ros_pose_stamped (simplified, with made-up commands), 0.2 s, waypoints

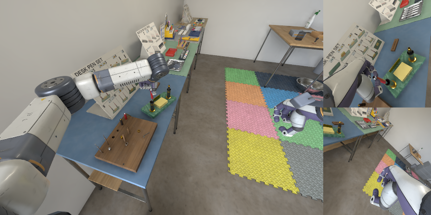R 470 -300 1012, 0 1 -100, 100 1 0, 11, tips 18 28 107, 18 66 108, 6 43 74, -10 40 66, -21 39 59. L 658 185 934, 0 1 -100, -73 -68 0, 2, tips 17 -34 106, 18 -57 108, 7 -45 62, -10 -42 56, -22 -41 51. Head 12 44. Camera 131 17 1352, 71 15 -69, 21 -98 0
right_pose: {position: {x: 0.4696, y: -0.3001, z: 1.0118}, orientation: {x: -0.705, y: -0.709, z: -0.001, w: 0.003}}
right_gripper: {position: 0.0113}
right_thumb: {thumb_x: 0.0176, thumb_y: 0.0283, thumb_z: 0.1065}
right_index: {index_x: 0.0176, index_y: 0.0659, index_z: 0.1080}
right_middle: {middle_x: 0.0061, middle_y: 0.0434, middle_z: 0.0739}
right_ring: {ring_x: -0.0097, ring_y: 0.0405, ring_z: 0.0658}
right_little: {little_x: -0.0212, little_y: 0.0389, little_z: 0.0594}
left_pose: {position: {x: 0.6579, y: 0.1849, z: 0.9340}, orientation: {x: -0.917, y: 0.399, z: 0.002, w: 0.002}}
left_gripper: {position: 0.0019}
left_thumb: {thumb_x: 0.0174, thumb_y: -0.0341, thumb_z: 0.1062}
left_index: {index_x: 0.0184, index_y: -0.0568, index_z: 0.1080}
left_middle: {middle_x: 0.0066, middle_y: -0.0451, middle_z: 0.0623}
left_ring: {ring_x: -0.0098, ring_y: -0.0421, ring_z: 0.0562}
left_little: {little_x: -0.0216, little_y: -0.0414, little_z: 0.0511}
head: {pan: 0.208, tilt: 0.762}

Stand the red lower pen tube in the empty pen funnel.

right_pose: {position: {x: 0.4695, y: -0.3003, z: 1.0117}, orientation: {x: -0.706, y: -0.709, z: -0.001, w: 0.003}}
right_gripper: {position: 0.0118}
right_thumb: {thumb_x: 0.0177, thumb_y: 0.0283, thumb_z: 0.1066}
right_index: {index_x: 0.0175, index_y: 0.0660, index_z: 0.1080}
right_middle: {middle_x: 0.0061, middle_y: 0.0435, middle_z: 0.0741}
right_ring: {ring_x: -0.0097, ring_y: 0.0405, ring_z: 0.0656}
right_little: {little_x: -0.0207, little_y: 0.0391, little_z: 0.0589}
left_pose: {position: {x: 0.6595, y: 0.1878, z: 0.9215}, orientation: {x: -0.916, y: 0.399, z: 0.001, w: 0.035}}
left_gripper: {position: 0.0000}
left_thumb: {thumb_x: 0.0178, thumb_y: -0.0394, thumb_z: 0.1039}
left_index: {index_x: 0.0195, index_y: -0.0518, index_z: 0.1051}
left_middle: {middle_x: 0.0066, middle_y: -0.0451, middle_z: 0.0622}
left_ring: {ring_x: -0.0100, ring_y: -0.0416, ring_z: 0.0567}
left_little: {little_x: -0.0213, little_y: -0.0414, little_z: 0.0511}
head: {pan: 0.210, tilt: 0.762}
